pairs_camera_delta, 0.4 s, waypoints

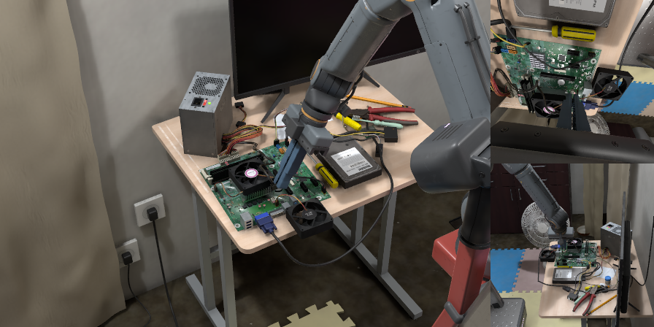R 82 40 1830, -37 80 47, 42 59 -69, 4. Camera 1312, -4 -74 -67

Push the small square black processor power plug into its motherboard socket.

position x=+1 y=+15 z=+17 rotation rx=-2.6 ry=-4.2 rz=+4.5 grip=-4
